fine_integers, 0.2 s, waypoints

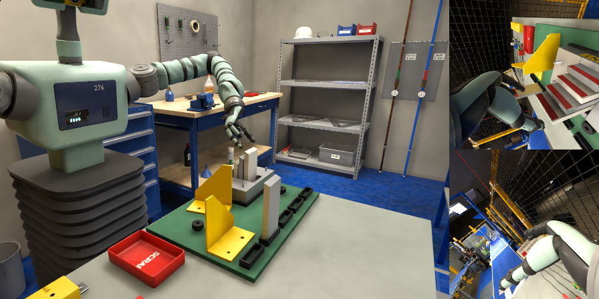R 386 -233 524, 82 57 -7, 57 -82 -2, 81, tips 13 -10 103, 18 89 104, 3 90 105. L 499 231 173, 71 0 -71, -1 100 -1, 43, tips 13 -2 105, 13 -77 105, 6 -37 53. Base. Camera 880 -461 401, -53 79 -30, 83 55 0
38564,-23290,52358,-19523,-5927,-18037,8060,1261,-1034,10330,1783,8898,10428,339,8962,10528,49888,23134,17275,-135,23563,-79,4298,1272,-175,10454,1257,-7719,10538,564,-3747,5326,0,0,0

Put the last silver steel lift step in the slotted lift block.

38636,-23326,52324,-19527,-5906,-18018,8060,1258,-1031,10331,1785,8896,10429,337,8960,10529,52169,19250,18305,-119,23576,-96,4648,1281,127,10450,1262,-7941,10531,565,-3586,5952,-7,-2,2
